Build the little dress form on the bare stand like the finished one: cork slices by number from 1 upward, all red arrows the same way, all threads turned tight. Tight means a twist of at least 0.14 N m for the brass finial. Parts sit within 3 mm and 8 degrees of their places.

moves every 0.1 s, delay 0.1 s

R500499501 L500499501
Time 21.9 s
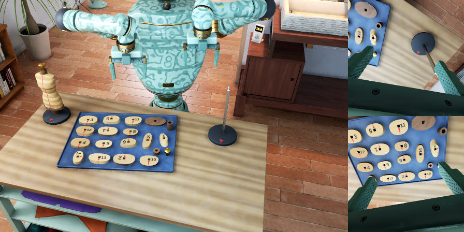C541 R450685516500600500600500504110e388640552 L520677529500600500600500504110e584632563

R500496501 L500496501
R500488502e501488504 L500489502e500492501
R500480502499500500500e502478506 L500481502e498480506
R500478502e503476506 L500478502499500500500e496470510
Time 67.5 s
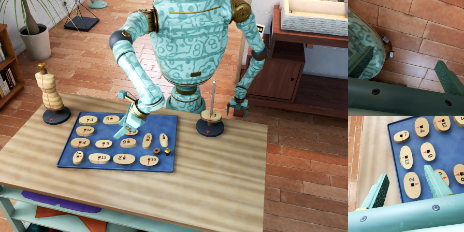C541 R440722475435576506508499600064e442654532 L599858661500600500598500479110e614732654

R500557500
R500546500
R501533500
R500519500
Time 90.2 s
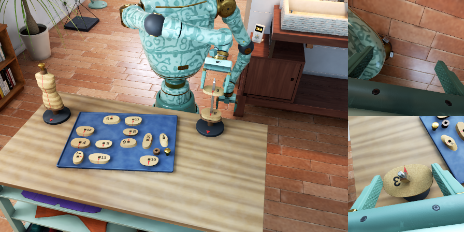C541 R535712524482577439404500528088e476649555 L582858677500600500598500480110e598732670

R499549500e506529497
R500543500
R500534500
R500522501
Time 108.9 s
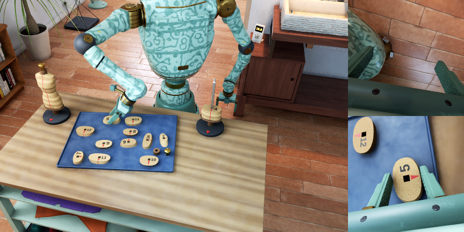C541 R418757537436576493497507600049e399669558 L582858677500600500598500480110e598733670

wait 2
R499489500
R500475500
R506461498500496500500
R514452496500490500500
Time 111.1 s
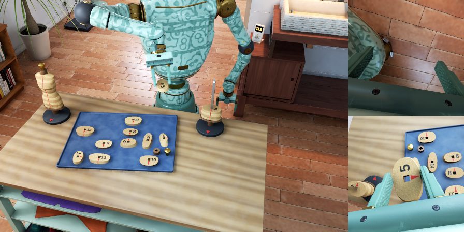C541 R484698523518576438402506480049e405637561 L582858677500600500598500480110e598733670

R533475506501470499500
R534475507501470500500
R537478506500469500500
R542483505500470499500e516500491
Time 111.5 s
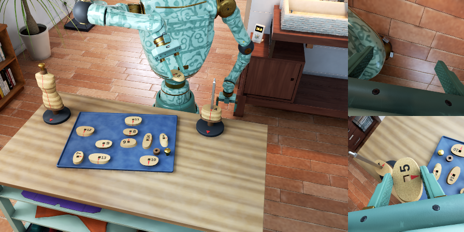C541 R502686526546577455426506433049e405636561 L582858677500600500598500480110e598733670

R550491502501471499500e528501485
R556499500501472499500e539506480
R557508498500477499500
R552513496500482499500
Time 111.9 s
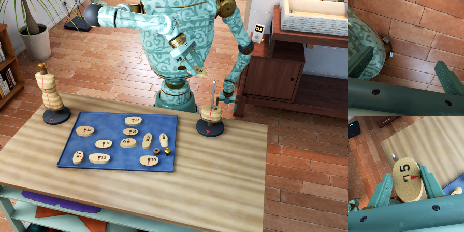C541 R525685526560577478459506409049e421638554 L582858677500600500598500480110e598733670

R539511497500487499500
R525508498501492499500
R511504499
hold
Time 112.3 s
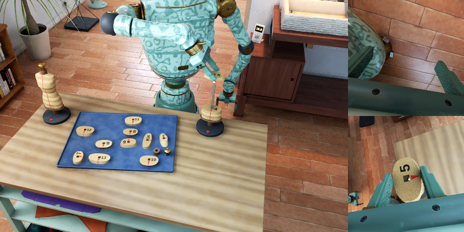C541 R538688526563576487472507404049e432642550 L582858677500600500598500480110e598733670

R500500500500500500500
hold
hold
R490500503
R480500506
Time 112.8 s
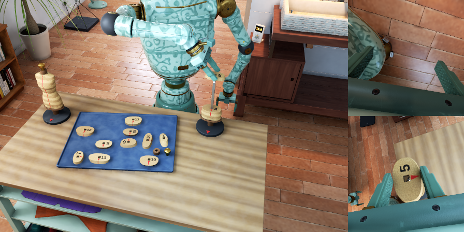C541 R536688526563576487472507404049e431643550 L582858677500600500598500480110e598733670

R472499509501500500500
R469499510
R474500509501499500500
R481500506
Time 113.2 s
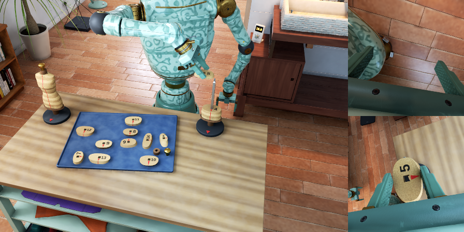C541 R524688530564576488472508404049e419643553 L582858677500600500598500480110e598733670

R490500503501500500500
hold
hold
hold
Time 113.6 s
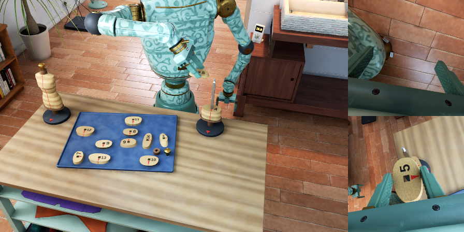C541 R522688530564576489472509404049e416644553 L582858677500600500598500480110e598733670

R509500498
R518499495
R527499492
R531499491
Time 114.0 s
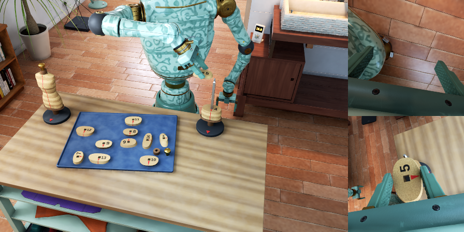C541 R527688529564576489472509404049e420644552 L582858677500600500598500480110e598733670

R526499492
R518499494
R509499497
hold
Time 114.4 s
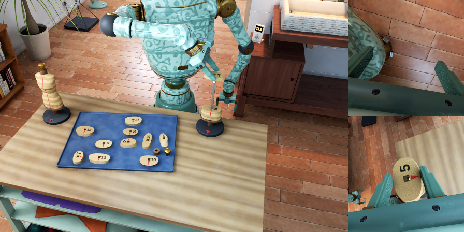C541 R538688526564576489472509404049e432644549 L582858677500600500598500480110e598733670

hold
hold
R500502500
R501505501
R500508501
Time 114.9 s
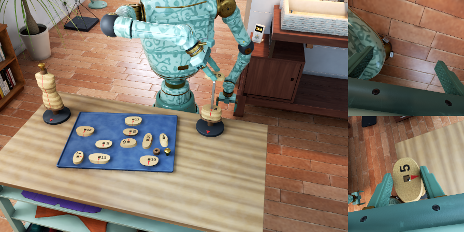C541 R538689525564576489472509404049e432644549 L582858677500600500598500480110e598733670

R500511501e499501500
R500512500
R500513500
R499519500
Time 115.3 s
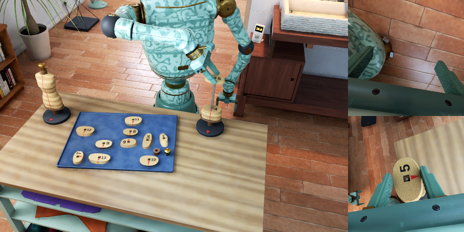C541 R538694526564576489472509404049e433646549 L582858677500600500598500480110e598733670

R499525500
R500535500
R500542500
R500545500
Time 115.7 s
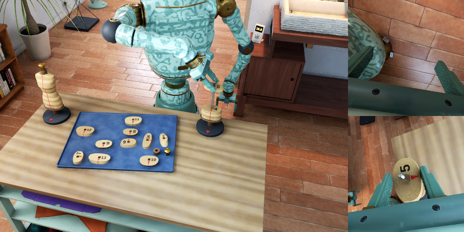C541 R538707526564576489472509404049e433653547 L582858677500600500598500480110e598733670

R500544500
R500537500
R500528500
R499519500
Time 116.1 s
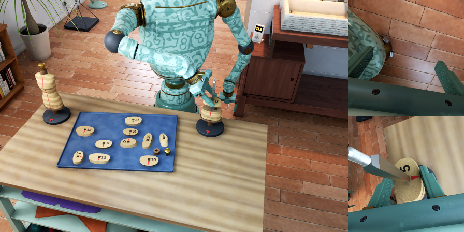C541 R538723526564576489473509404049e435661546 L582858677500600500598500480110e598733670

R499512500
hold
R500501500
hold
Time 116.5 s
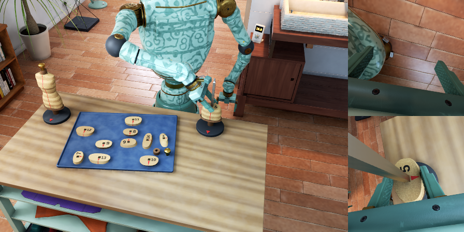C541 R538730526564576489472509404049e435664546 L582858677500600500598500480110e598733670

hold
R500500500500500500512
hold
hold
hold
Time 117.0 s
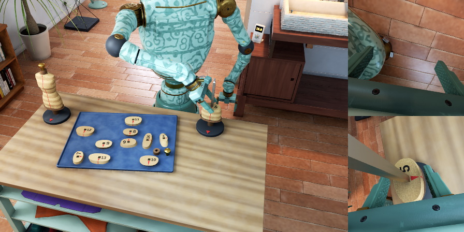C541 R538730526564576489472509404061e435665546 L582858677500600500598500480110e598733670

R495495502
R487489504
R475484505500504500500e476485504
R462482504500511500500e464480508
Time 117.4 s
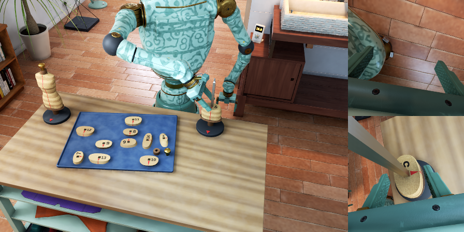C541 R532726527563576487470509405061e429661547 L582858677500600500598500480110e598733670

R458487499501519500500e465488509
R462498493501526501500
R467505488500530500497
R469506486500531500500
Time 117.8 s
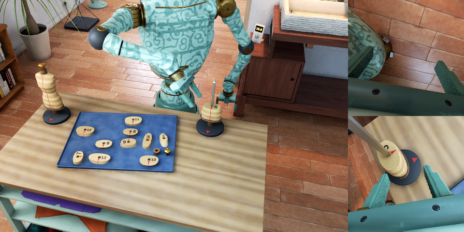C541 R517723525557576469443509418061e418658549 L582858677500600500598500480110e598733670

R468507487500531500500
R468508487500532500500
R468508487500532500500
R468508487500532500500e505499498
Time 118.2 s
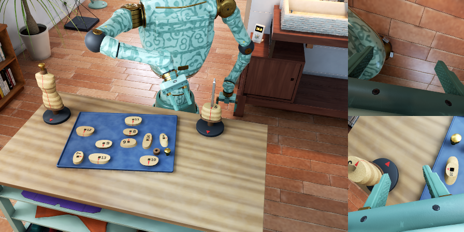C541 R503726519537576447412510454058e414662551 L582858677500600500598500480110e598733670

R468507488500531501500
R468507488500531501500
R468508489500532500497e511496497
R467508489500532500500e512495497
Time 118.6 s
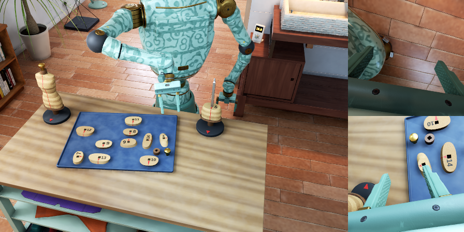C541 R487730514505576436401510505055e417661550 L582858677500600500598500480110e598732670

R468507489500531501500e514493496
R468509489500531501500e514493496
R468507488500532501500e511496497
R467506490500532500500
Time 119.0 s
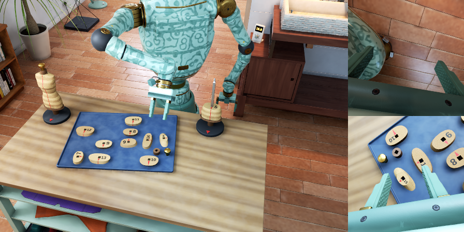C541 R474733509478576439411510545055e421659549 L582858677500600500598500480110e598733670

R468507491500531500497
R469507490500531500497
R469509490501530500500
R468511490500530501500
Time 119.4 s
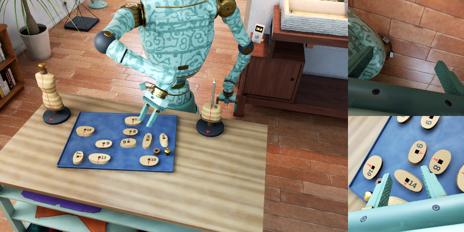C541 R458737504450577459447510584052e424663548 L582858677500600500598500480110e598733670

R468514490500530501500
R470518490500528500500
R474519492500523500500
R480515494500516500500
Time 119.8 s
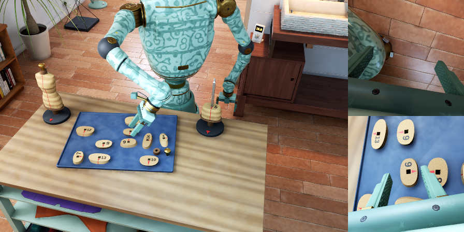C541 R446744500438576482483509598052e426668547 L582858677500600500598500480110e598732670

R489509496499509500500
R496504499
R499500500
hold
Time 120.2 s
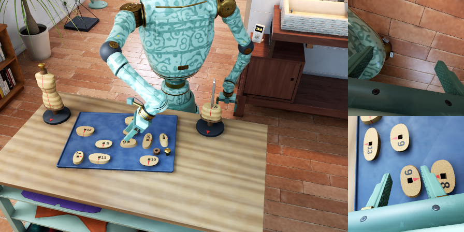C541 R442747499436576489494510599052e428673547 L582858677500600500598500480110e598732670

hold
R500506499
R499513499
R499516499
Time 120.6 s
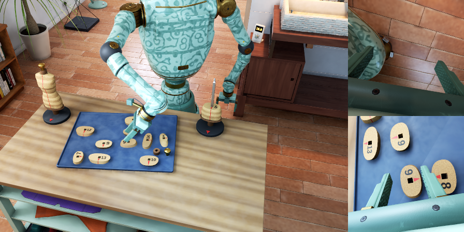C541 R442749498436576488494510599052e428673547 L582858677500600500598500480110e598732670

R500515499
R500514500
R500511500
R500507501e502501500
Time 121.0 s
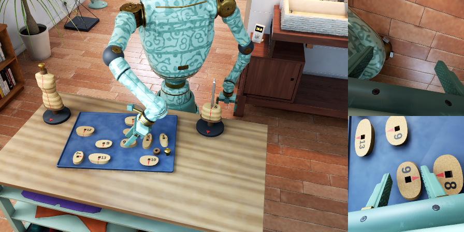C541 R442756498436576488494510599052e430678547 L582858677500600500598500480110e598733670

hold
hold
R500499500500500500497
hold
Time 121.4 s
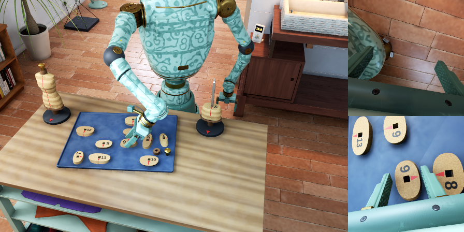C541 R442757498436576488494510599050e431679547 L582858677500600500598500480110e598733670

R500500500500500500497
hold
R500499501500499500497
hold
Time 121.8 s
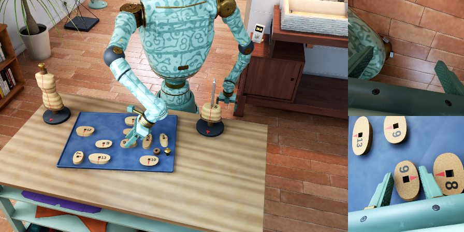C541 R442757498436576488494510599045e431679547 L582858677500600500598500480110e598733670

hold
hold
R500487500
R500473501
R505458502500494500500
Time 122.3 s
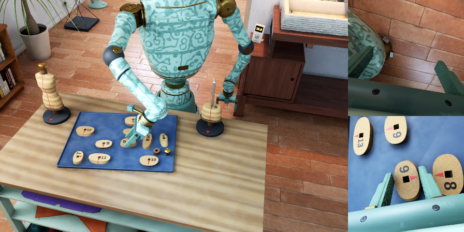C541 R442755498436576488493510599045e430677547 L582858677500600500598500480110e598733670

R512449504500486500500
R520453506500478500500
R526463507501471500500
R529469507501468501500
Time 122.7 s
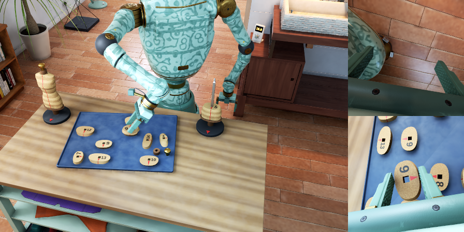C541 R449733500442576472468511594045e422660548 L582858677500600500598500480110e598733670

R530472507500468501500
R530473507500468500500
R530473508500468500500
R530473508500469500500
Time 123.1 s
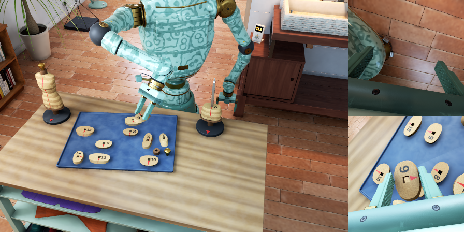C541 R460722503459576450431510571045e419653550 L582858677500600500598500480110e598733670

R530473507500469500500
R530473507500468500500
R530473508500468500500
R530473509501468499500e485493509
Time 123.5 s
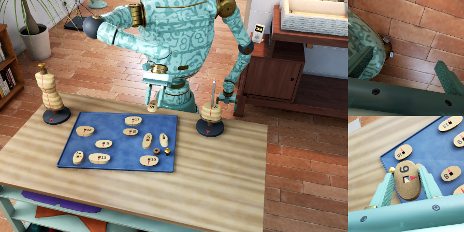C541 R474710506487576436405510530045e413647554 L582858677500600500598500480110e598733670

R530473509501468499500e486493509
R530473509500468500500
R531473509500468500500
R531473508500468499500
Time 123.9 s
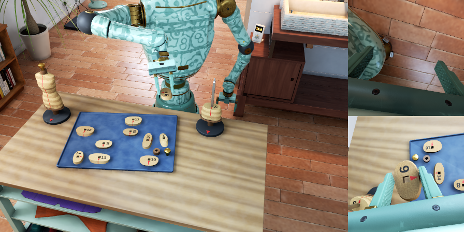C541 R489697510522576439403509476045e406644558 L582858677500600500598500480110e598733670

R531473509500468499500
R533475510501468499500
R537478512501468500500
R546487514500468500500e525498489
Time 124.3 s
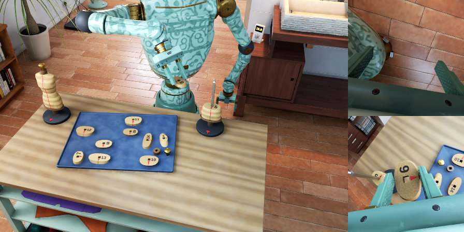C541 R502687514546576455422509438045e407644558 L582858677500600500598500480110e598733670

R555496516500470499500
R557506517501474499500
R553512517501480500500
R541512513500486500500
